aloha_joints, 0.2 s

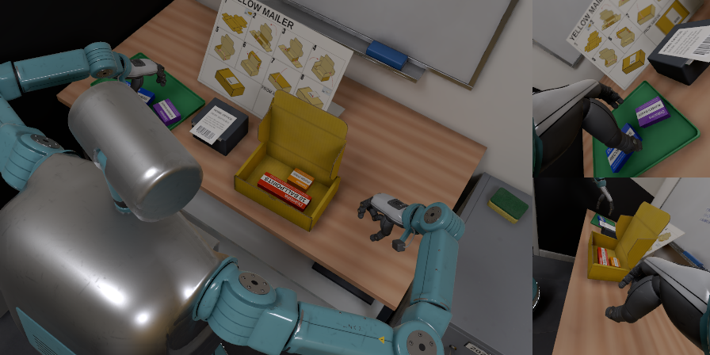R joints 61 65 -52 88 114 -68 -45, 497 -311 880, -15 21 -97, 52 85 11, 28, tips 15 17 124, 15 77 125, 7 43 74. L joints 51 77 -50 111 55 -51 31, 522 393 865, 5 5 -100, -99 13 -5, 78, tips 15 0 124, 21 -93 126, 4 -93 125. Torso joints 243. Base. Camera -170 -417 1991, 48 28 -83, 56 -82 4
[0.888, 1.341, -0.874, 1.932, 0.967, -0.888, 0.541, 0.81, 0.015, 0.000, 0.124, 0.021, -0.093, 0.126, 0.004, -0.093, 0.125, 1.056, 1.133, -0.901, 1.531, 1.988, -1.180, -0.794, 0.29, 0.015, 0.017, 0.124, 0.015, 0.077, 0.125, 0.007, 0.043, 0.074, 0.243, 0.000, 0.000, 0.000]

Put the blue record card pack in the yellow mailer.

[0.878, 1.339, -0.859, 1.820, 0.988, -0.892, 0.597, 0.81, 0.015, 0.000, 0.124, 0.021, -0.093, 0.126, 0.004, -0.093, 0.125, 1.056, 1.132, -0.901, 1.531, 1.988, -1.181, -0.794, 0.29, 0.015, 0.017, 0.124, 0.016, 0.076, 0.125, 0.007, 0.043, 0.074, 0.243, 0.000, 0.000, 0.000]
